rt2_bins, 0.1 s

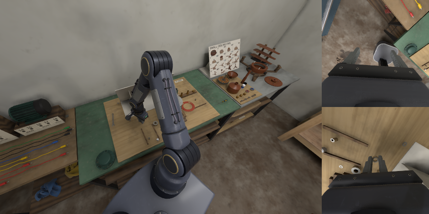R 438 -283 59, 1 0 -100, 99 16 1, 17. L 436 400 324, 0 -1 -100, 26 -96 1, 92. Base. Head -46 52. Camera 26 -54 793, 43 -45 -78, -72 -69 0

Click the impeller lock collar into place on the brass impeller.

0 122 118 141 128 128 124 254 128 128 128 128 128 128 41 128 128 128 128 128
